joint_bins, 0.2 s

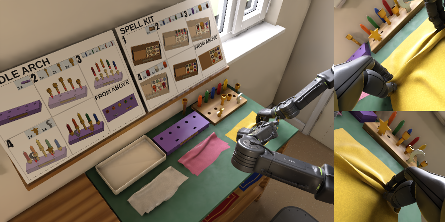R joints 95 32 -118 112 42 -64 99, 519 -87 13, 1 0 -100, 100 0 1, 0, tips 14 38 102, 19 48 105, 3 45 104, -11 41 103, -23 43 92. L joints 95 31 -118 114 42 -66 101, 505 75 14, 0 0 -100, -100 0 0, 0, tips 14 -33 104, 19 -43 106, 3 -38 105, -11 -38 103, -23 -40 92. Torso joints 648. Base. Camera 120 905 1091, 53 -45 -72, -65 -76 0

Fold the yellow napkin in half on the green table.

130 126 130 129 131 125 128 0 128 128 128 128 128 128 128 127 128 128 128 128 128 128 128 131 132 129 131 130 128 125 0 128 128 128 128 128 128 128 128 128 128 128 128 128 128 128 128 128 128 128
